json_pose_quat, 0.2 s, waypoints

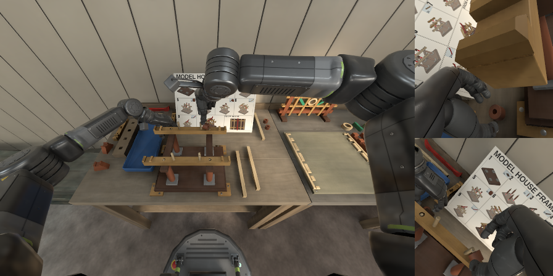R 488 23 1030, -1 7 -100, 98 21 1, 23, tips 15 20 124, 15 73 125, 6 43 75, -10 40 66, -22 39 60. L 583 200 829, 0 0 -100, -50 86 0, 38, tips 15 -20 125, 24 -73 126, 7 -73 126, -10 -41 66, -21 -39 60. Base. Head 0 45. Camera 107 2 1349, 66 0 -75, 0 -100 0
{"right": {"position": [0.488, 0.023, 1.030], "rotation": [0.024, -0.627, -0.778, -0.025], "gripper": 0.023, "thumb": [0.015, 0.020, 0.124], "index": [0.015, 0.073, 0.125], "middle": [0.006, 0.043, 0.075], "ring": [-0.010, 0.040, 0.066], "little": [-0.022, 0.039, 0.060]}, "left": {"position": [0.583, 0.200, 0.829], "rotation": [0.001, 0.261, -0.965, -0.001], "gripper": 0.038, "thumb": [0.015, -0.020, 0.125], "index": [0.024, -0.073, 0.126], "middle": [0.007, -0.073, 0.126], "ring": [-0.010, -0.041, 0.066], "little": [-0.021, -0.039, 0.060]}, "base": [0.000, 0.000, 0.000], "head": [0.000, 0.786]}

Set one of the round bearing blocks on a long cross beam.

{"right": {"position": [0.485, 0.011, 1.034], "rotation": [0.052, -0.667, -0.739, -0.077], "thumb": [0.015, 0.021, 0.124], "index": [0.014, 0.073, 0.125], "middle": [0.006, 0.044, 0.075], "little": [-0.021, 0.039, 0.059]}, "left": {"position": [0.583, 0.200, 0.830], "little": [-0.021, -0.039, 0.059]}, "head": [-0.001, 0.783]}
